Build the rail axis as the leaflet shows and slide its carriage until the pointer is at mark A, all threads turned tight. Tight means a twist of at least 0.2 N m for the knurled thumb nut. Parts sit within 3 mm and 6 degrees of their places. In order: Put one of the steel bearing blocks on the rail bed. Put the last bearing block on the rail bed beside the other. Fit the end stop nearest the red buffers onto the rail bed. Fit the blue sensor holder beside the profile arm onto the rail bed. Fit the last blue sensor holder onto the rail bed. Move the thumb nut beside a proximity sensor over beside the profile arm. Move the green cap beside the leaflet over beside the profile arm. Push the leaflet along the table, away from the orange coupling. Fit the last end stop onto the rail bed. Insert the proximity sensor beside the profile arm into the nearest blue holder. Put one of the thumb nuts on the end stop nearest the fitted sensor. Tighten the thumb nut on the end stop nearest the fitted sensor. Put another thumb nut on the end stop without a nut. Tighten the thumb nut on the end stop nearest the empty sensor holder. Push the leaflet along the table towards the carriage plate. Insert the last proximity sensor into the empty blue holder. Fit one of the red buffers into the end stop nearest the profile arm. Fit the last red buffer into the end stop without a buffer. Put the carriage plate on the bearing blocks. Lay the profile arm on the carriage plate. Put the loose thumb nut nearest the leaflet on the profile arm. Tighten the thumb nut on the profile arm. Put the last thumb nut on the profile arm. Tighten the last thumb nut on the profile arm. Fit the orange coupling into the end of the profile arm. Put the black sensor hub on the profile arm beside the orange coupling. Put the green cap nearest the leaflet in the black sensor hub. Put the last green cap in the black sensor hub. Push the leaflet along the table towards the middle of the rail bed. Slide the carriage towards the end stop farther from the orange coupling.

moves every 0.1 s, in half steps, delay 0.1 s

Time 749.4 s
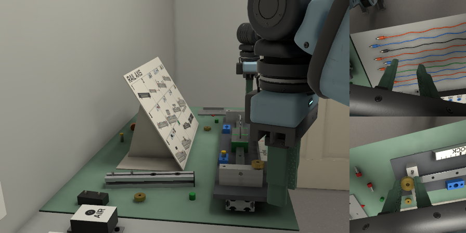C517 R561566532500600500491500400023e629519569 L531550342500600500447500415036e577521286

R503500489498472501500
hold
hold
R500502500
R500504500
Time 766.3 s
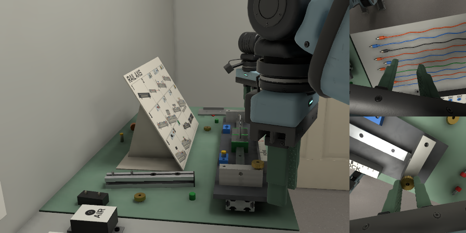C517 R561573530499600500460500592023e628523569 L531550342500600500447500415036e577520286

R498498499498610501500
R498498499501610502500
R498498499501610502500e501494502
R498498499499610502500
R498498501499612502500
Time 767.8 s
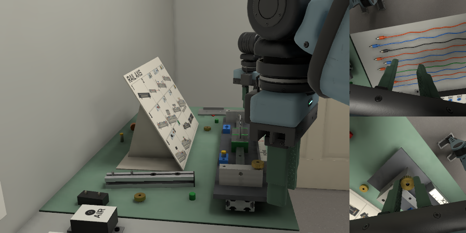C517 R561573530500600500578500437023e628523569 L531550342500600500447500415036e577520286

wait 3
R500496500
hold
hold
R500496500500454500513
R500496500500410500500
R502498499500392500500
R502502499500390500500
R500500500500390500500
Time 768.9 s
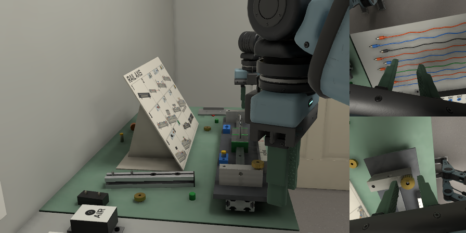C517 R561572530499600500600501496036e628523569 L531550342500600500447500415036e577520286

R500500500500390500500e498494501
R500500500502390499500
R500500500502390499500
R500502500500390500500
R500500500500390500500
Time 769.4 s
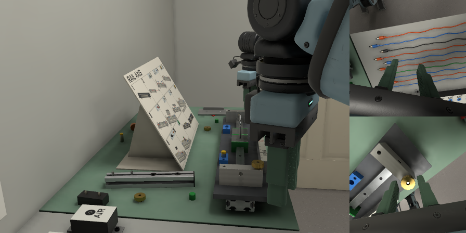C517 R561573530499600500555500583036e628523569 L531550342500600500447500415036e577520286

R501500502500390500500
R500500500500390500500
R500500500500390500500
R500500500500390500500e501494502
R500500500500390500500
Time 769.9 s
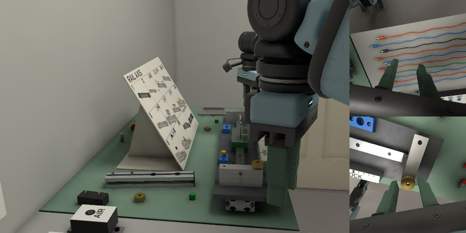C517 R561573530499600500457500590036e628524569 L531550342500600500447500415036e577520286

R500498500500390500500
R500500500502390499500
R500500500502390499500
R500500500500390500500
R500500500500390500500
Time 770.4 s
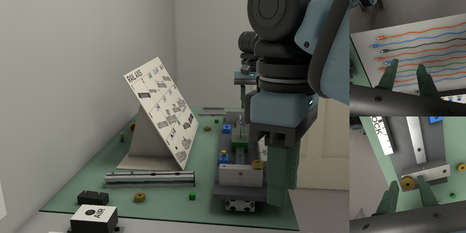C517 R561572530499600500401499510036e628523569 L531550342500600500447500415036e577520286

R500500500500390500500
R500500500500390500500e498494501
R500500500500390500500
R500500500500390500500
R502502499502390499500
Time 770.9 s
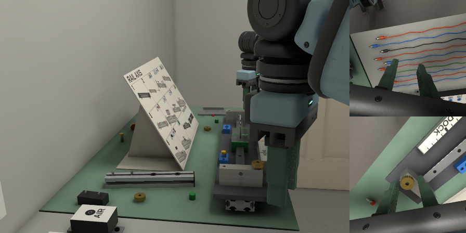C517 R561572530499600500440499420036e628523569 L531550342500600500447500415036e577520286

R500500500502390499500
R500500500500390500500
R500500500500398500500
R501500502500436500500
R501500502500484500464
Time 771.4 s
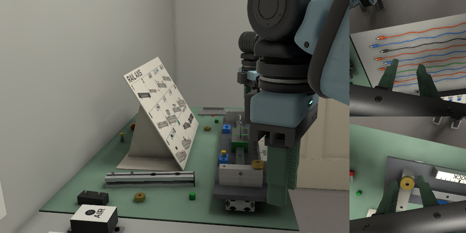C517 R561572530499600500532500405036e628524569 L531550342500600500447500415036e577520286

R500500500500542500500
R500500500500586500500e498494501
R500500500500606500500
R500500500500610500500
R500500500500610500500
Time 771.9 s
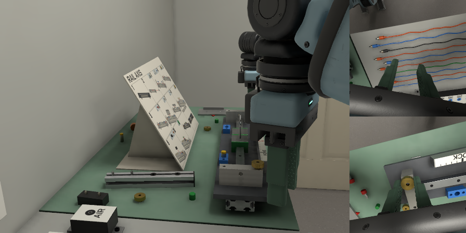C517 R561573530499600500473500404023e628523569 L531550342500600500447500415036e577520286

R500500500498610501500
R500500500498610501500
R500500500498612501500
R500500500498612501500e501494502
R500500500498610501500
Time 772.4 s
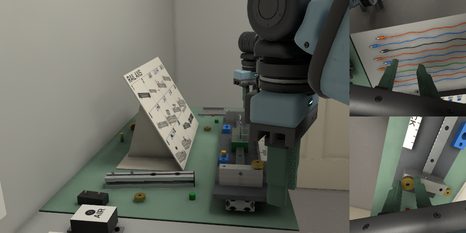C517 R561573530499600500404499473023e628524569 L531550342500600500447500415036e577520286

R500500500498610501500
R500500500500610500500
R500500500500610500500
R500500500500610500500
R500500500500610500500
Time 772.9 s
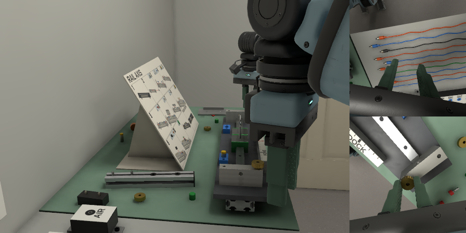C517 R561573530499600500427500569023e628523569 L531550342500600500447500415036e577520286

R500500500500610500500e501494502
R500500500500610500500
R500500500498610501500
R500500500498610501500
R500500500500610500500
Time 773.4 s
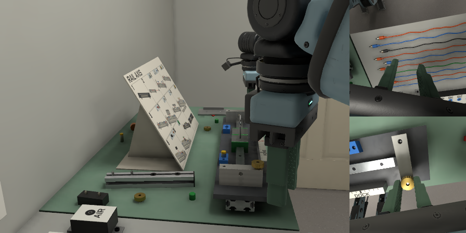C517 R561573530499600500521500598023e628523569 L531550342500600500447500415036e577520286

R500500500500610500500
R500500500498612501500
R500500500498612501500
R500500500500610500500e501494502
R500500500500610500500
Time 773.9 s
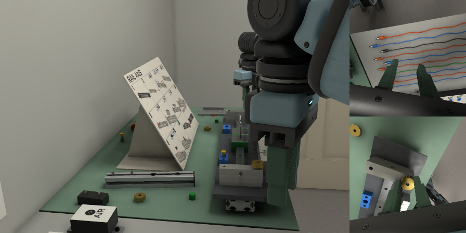C517 R561573530499600500595501532023e628524569 L531550342500600500447500415036e577520286

R499500498498610501500
R500498500498610501500
R500498500500602500500
R500498500500564500500
R499498498500524500500
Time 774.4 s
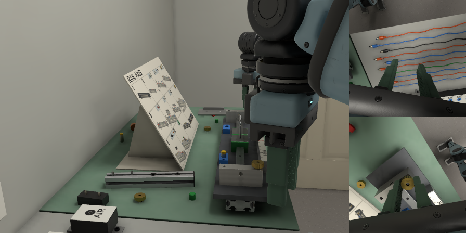C517 R561573530499600500580500441023e628523569 L531550342500600500447500415036e577520286

hold
hold
R500498500500456500513
R500498500500412500500
R500500500500396500500
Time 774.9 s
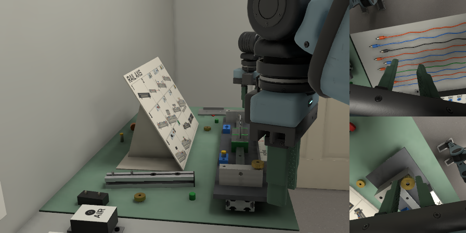C517 R561573530499600500589501455036e628523569 L531550342500600500447500415036e577520286

R500502500500394500500e501494502
R500500500500394500500
R500498500501396502500
R502502499500396500500
R500502500502394499500
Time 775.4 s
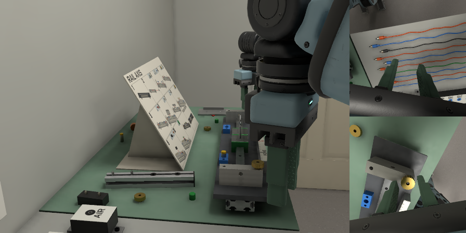C517 R561573530499600500587501549036e628523569 L531550342500600500447500415036e577520286

R500500500502394499500
R500500500500394500500
R500500500500396500500
R500500500500396500500e501494502
R500500500500394500500
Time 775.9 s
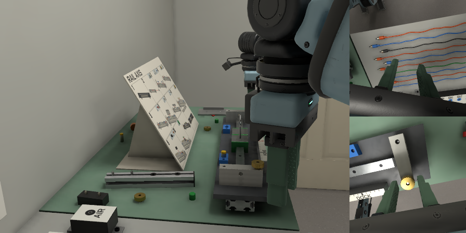C517 R561573530500600500507500600036e628524569 L531550342500600500447500415036e577520286

R500498500501394502500
R500500500500396500500
R500500500500396500500
R500500500500394500500
R500500500500394500500
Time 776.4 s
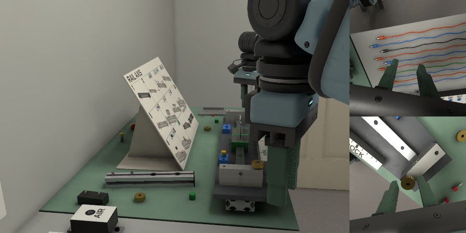C517 R561573530499600500421500561036e628523569 L531550342500600500447500415036e577520286

R500500500500396500500
R500500500502396499500
R500500500502394499500e499494502
R500500500500394500500
R500500500500396500500
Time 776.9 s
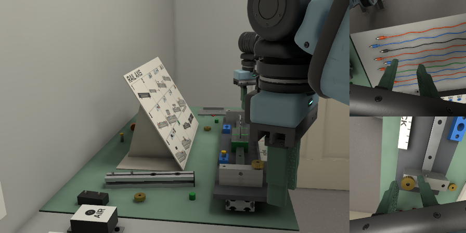C517 R561573530499600500405499468036e628523569 L531550342500600500447500415036e577520286

R500502500500404500500
R498500501500438500500
R500502500500484500464
R500502500500540500500
R500500500500584500500
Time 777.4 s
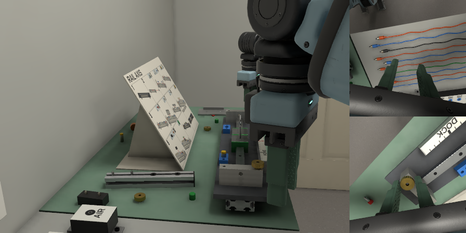C517 R561573530499600500433499426024e628523569 L531550342500600500447500415036e577520286

R500500500500602500500
R500500500498604501500
R500500500498606501500e502496501
R500500500500606500500
R500500500500606500500
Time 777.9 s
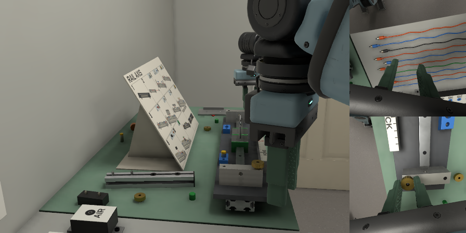C517 R561573530499600500401499511023e628523569 L531550342500600500447500415036e577520286

R500500500500606500500
R500500500500606500500
R500500500498604501500
R500500500498604501500e502496501
R500500500498606501500
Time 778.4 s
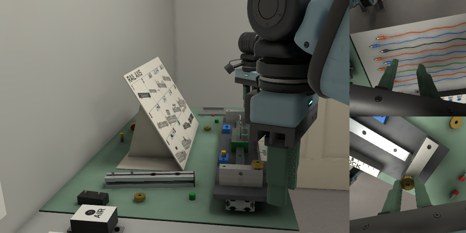C517 R561573530499600500454500589023e628524569 L531550342500600500447500415036e577520286

R500500500500606500500
R500500500498606501500
R500500500498604501500
R500500500498604501500
R500500500498606501500e498494501
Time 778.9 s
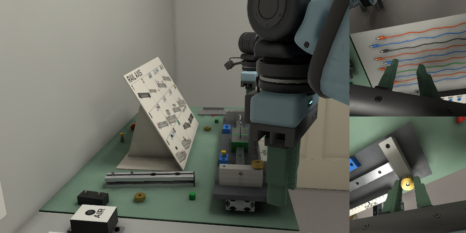C517 R561573530499600500548500588023e628524569 L531550342500600500447500415036e577520286

R500500500498606501500
R499500498498606501500
R499500498498606501500
R499498498498608501500
R500500500500466500500
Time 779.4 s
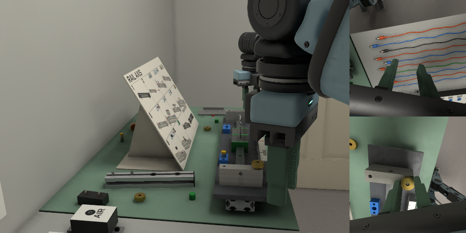C517 R561573530499600500599501510024e628523569 L531550342500600500447500415036e577520286

hold
hold
hold
hold
R500500500500506500500
R500500500500514500500
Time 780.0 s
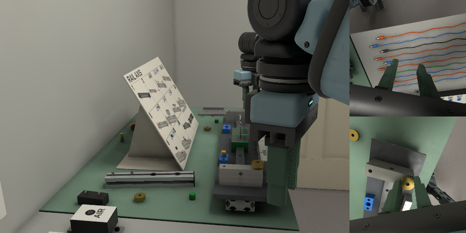C517 R561573530499600500594501534023e628524569 L531550342500600500447500415036e577520286

R500500500500520500500
R500500500500520500500
R500500500500494500500
hold
hold
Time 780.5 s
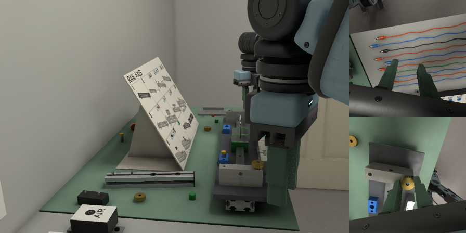C517 R561573530499600500596501527023e628524569 L531550342500600500447500415036e577520286

hold
hold
R500500500500498500513
hold
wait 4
R500500500500500500500
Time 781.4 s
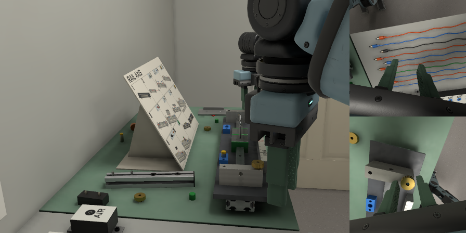C517 R561573530499600500596501529036e628524569 L531550342500600500447500415036e577520286

hold
R500490500
R500468500
R502442499
R506414498
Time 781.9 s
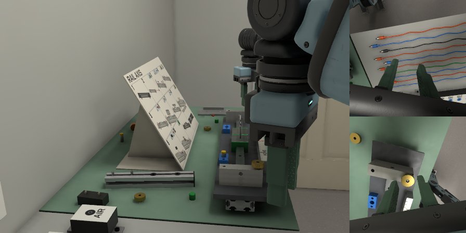C517 R561568530499600500596501529036e628523569 L531550342500600500447500415036e577520286

R508404498499500498500
R506420498
R504448499
R502476499
hold
